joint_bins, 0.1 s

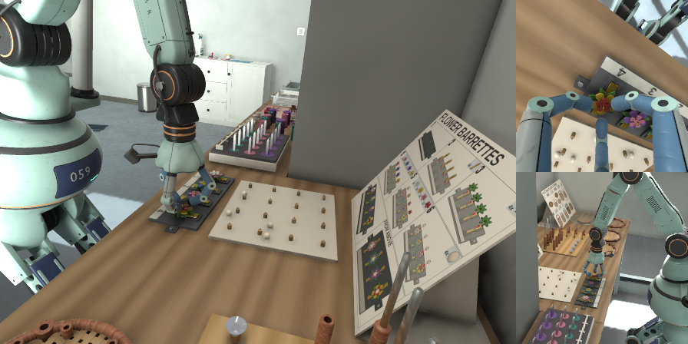R joints 9 28 127 5 15 -105, 354 -64 36, 1 0 -100, -2 100 0, 30, tips 0 -23 132, 20 11 132, -20 11 132. Torso joints 250. Base. Camera 626 -591 383, -19 89 -41, 97 25 8

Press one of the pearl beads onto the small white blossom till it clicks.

123 124 125 123 134 147 52 128 129 128 127 128 128 129 128 128 128 128 128 128
